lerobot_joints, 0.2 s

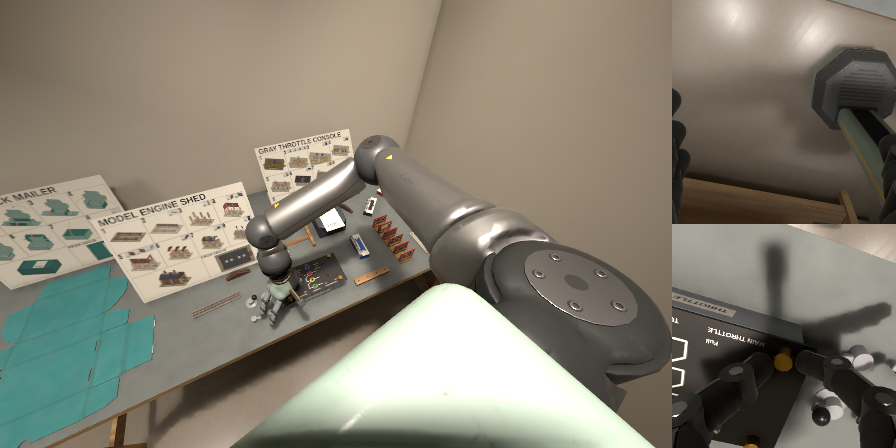R joints 83 23 -112 104 -68 -13 68, 440 -88 57, 1 -1 -100, -21 98 -1, 14, tips 0 -17 144, 23 83 143, 0 15 146, -23 85 142. L joints 13 146 -25 128 -48 38 -147, 317 484 384, 0 0 -100, 0 -100 0, 126, tips 0 76 145, 23 -74 147, 0 -74 147, -23 -74 147. Torso joints 865. Base. Head -34 49. Camera 119 -42 739, 54 -37 -75, -57 -82 0
{"right_j1.pos": 82.8, "right_j2.pos": 22.8, "right_j3.pos": -111.5, "right_j4.pos": 103.7, "right_j5.pos": -68.2, "right_j6.pos": -12.6, "right_j7.pos": 67.8, "right_grip.pos": 11, "right_thumb_x.pos": 0.0, "right_thumb_y.pos": -16.6, "right_thumb_z.pos": 144.3, "right_index_x.pos": 23.0, "right_index_y.pos": 83.4, "right_index_z.pos": 142.6, "right_middle_x.pos": 0.0, "right_middle_y.pos": 15.4, "right_middle_z.pos": 146.0, "right_ring_x.pos": -23.0, "right_ring_y.pos": 85.1, "right_ring_z.pos": 141.8, "left_j1.pos": 12.6, "left_j2.pos": 145.7, "left_j3.pos": -25.4, "left_j4.pos": 128.2, "left_j5.pos": -48.0, "left_j6.pos": 37.5, "left_j7.pos": -146.5, "left_grip.pos": 100, "left_thumb_x.pos": 0.0, "left_thumb_y.pos": 75.7, "left_thumb_z.pos": 144.9, "left_index_x.pos": 23.0, "left_index_y.pos": -74.1, "left_index_z.pos": 146.5, "left_middle_x.pos": 0.0, "left_middle_y.pos": -74.1, "left_middle_z.pos": 146.5, "left_ring_x.pos": -23.0, "left_ring_y.pos": -74.1, "left_ring_z.pos": 146.5, "t1.pos": 865.4, "forward.pos": 0.0, "left.pos": 0.0, "turn_left.pos": 0.0, "pan.pos": -34.5, "tilt.pos": 48.7}

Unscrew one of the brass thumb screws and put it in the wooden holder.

{"right_j1.pos": 80.2, "right_j2.pos": 23.7, "right_j3.pos": -108.0, "right_j4.pos": 103.6, "right_j5.pos": -71.1, "right_j6.pos": -14.4, "right_j7.pos": 95.9, "right_grip.pos": 10, "right_thumb_x.pos": 0.0, "right_thumb_y.pos": -14.6, "right_thumb_z.pos": 145.3, "right_index_x.pos": 23.0, "right_index_y.pos": 102.3, "right_index_z.pos": 129.3, "right_middle_x.pos": 0.0, "right_middle_y.pos": 12.8, "right_middle_z.pos": 147.0, "right_ring_x.pos": -23.0, "right_ring_y.pos": 102.7, "right_ring_z.pos": 129.4, "left_j1.pos": 12.5, "left_j2.pos": 145.7, "left_j3.pos": -25.4, "left_j4.pos": 128.3, "left_j5.pos": -48.0, "left_j6.pos": 37.5, "left_j7.pos": -146.5, "left_grip.pos": 100, "left_thumb_x.pos": 0.0, "left_thumb_y.pos": 75.7, "left_thumb_z.pos": 144.9, "left_index_x.pos": 23.0, "left_index_y.pos": -74.1, "left_index_z.pos": 146.5, "left_middle_x.pos": 0.0, "left_middle_y.pos": -74.1, "left_middle_z.pos": 146.5, "left_ring_x.pos": -23.0, "left_ring_y.pos": -74.1, "left_ring_z.pos": 146.5, "t1.pos": 865.6, "forward.pos": 0.0, "left.pos": -0.2, "turn_left.pos": 0.0, "pan.pos": -34.5, "tilt.pos": 48.7}
